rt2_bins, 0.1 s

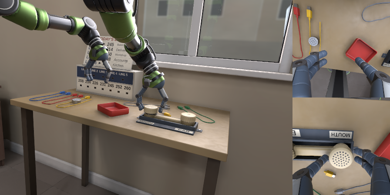R 501 -163 854, 0 1 -100, -22 97 1, 64, tips 0 -41 146, 12 40 146, -12 40 147. L 487 118 938, 0 0 -100, 18 -98 0, 70, tips 0 44 145, 12 -43 146, -12 -43 146. Base. Camera -194 -509 1066, 86 46 -21, 49 -87 8

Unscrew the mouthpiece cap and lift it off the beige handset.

0 128 128 128 128 128 87 124 128 128 128 128 128 128 128 128 128 128 128 128 128 128 128 114 128 128 128 128 128 128 128 128 128 128 128 128
